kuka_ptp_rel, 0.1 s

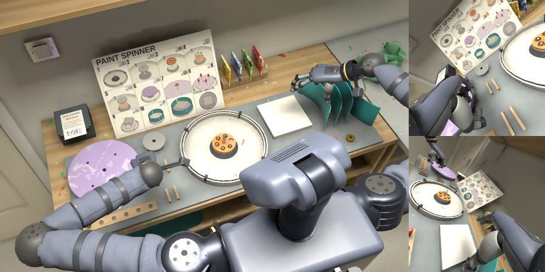R joints 69 75 -67 97 118 -52 -45, 541 -322 179, 15 20 -97, 57 78 25, 96, tips 15 -12 123, 24 105 124, 6 106 125, -10 40 66, -21 39 60. L joints 88 68 -105 134 39 -68 81, 459 241 92, 4 0 -100, -100 -4 -4, 17, tips 17 -24 106, 17 -69 108, 6 -44 74, -10 -40 66, -21 -39 60. Torso joints 677. Base. Camera -208 246 1199, 56 -15 -82, -30 -95 -3

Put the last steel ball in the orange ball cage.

L: PTP_REL {A1 -0.40, A2 4.95, A3 -0.03, A4 0.12, A5 0.54, A6 3.14, A7 -3.91}
L: GRIP(17.4)
